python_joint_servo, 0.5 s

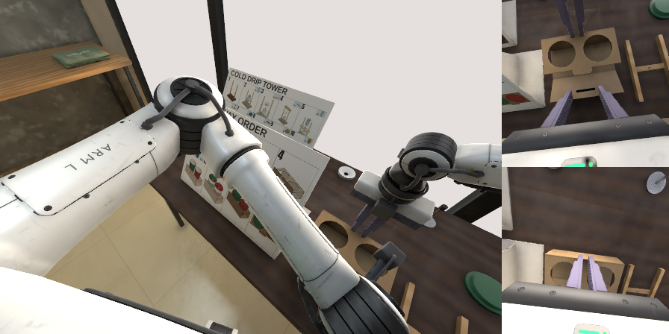R joints 100 41 -115 107 -88 70 -91, 438 -190 69, 1 0 -100, -43 -90 0, 13. L joints 91 -11 -109 115 -121 78 -73, 289 -120 63, 36 -17 -92, -43 -90 0, 64. Torso joints 309. Base. Camera 146 22 538, 66 18 -73, 27 -96 0
right.servo_j([1.745, 0.722, -2.009, 1.860, -1.538, 1.226, -1.592])
right.gripper.move(0.013)
left.servo_j([1.587, -0.187, -1.898, 2.008, -2.112, 1.369, -1.269])
left.gripper.move(0.064)
torso.move(0.309)
base.move(0.000, 0.000, 0.000)

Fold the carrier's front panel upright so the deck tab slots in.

right.servo_j([1.730, 0.718, -2.016, 1.851, -1.543, 1.214, -1.597])
left.servo_j([1.545, -0.161, -1.840, 1.914, -1.849, 1.347, -1.456])
